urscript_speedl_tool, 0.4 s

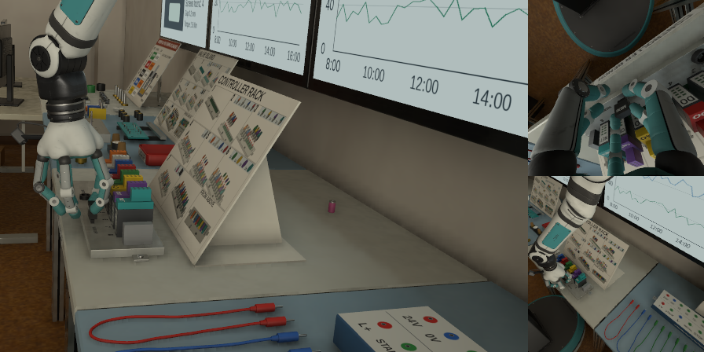R -287 333 1041, 14 99 5, 93 -15 35, 43, tips 0 -29 147, 27 -9 147, 19 24 147, -19 24 147, -27 -9 147. Base. Camera 1160, 2 24 97, 100 -9 0

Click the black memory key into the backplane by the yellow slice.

speedl(in_tool([0.000, -0.002, 0.006, 0.00, 0.00, 0.00]), a=5)
rq_move(209)
set_thumb([0.000, 0.000, 0.000])
set_index([0.000, 0.000, 0.000])
set_middle([-0.003, 0.000, -0.003])
set_ring([0.003, 0.000, -0.003])
set_little([0.000, 0.000, 0.000])
set_base([0.000, 0.000, 0.000])
